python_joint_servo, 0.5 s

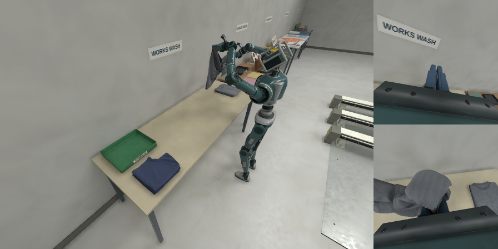R joints 132 42 -91 106 -96 80 -120, 509 -138 608, 78 10 -62, 12 -99 0, 10. L joints 129 41 -79 91 -113 63 -126, 564 156 777, 96 -24 -15, -22 -96 15, 4. Torso joints 504. Base. Camera -185 1534 1110, 48 -61 -62, -80 -61 -2
right.servo_j([2.299, 0.724, -1.584, 1.843, -1.682, 1.400, -2.096])
right.gripper.move(0.010)
left.servo_j([2.246, 0.717, -1.378, 1.586, -1.967, 1.097, -2.192])
left.gripper.move(0.004)
torso.move(0.504)
base.move(0.000, 0.000, 0.000)

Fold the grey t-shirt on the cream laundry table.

right.servo_j([2.259, 0.728, -1.591, 1.881, -1.694, 1.372, -2.090])
right.gripper.move(0.006)
left.servo_j([2.336, 0.604, -1.402, 1.437, -1.978, 1.183, -2.339])
left.gripper.move(0.006)
